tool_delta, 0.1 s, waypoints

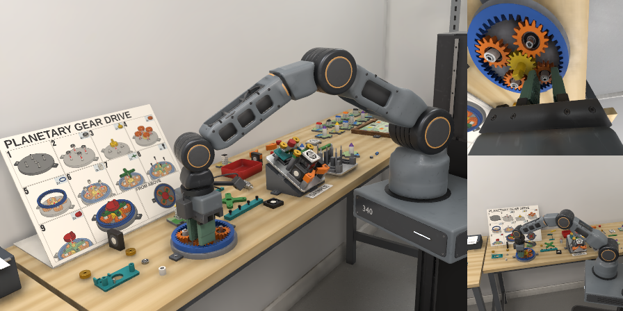R -98 442 870, 0 100 1, 67 1 -74, 23. Base. Camera 482, -2 29 96, 100 7 0

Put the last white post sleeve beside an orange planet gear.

R500499500500500501497 B500500500
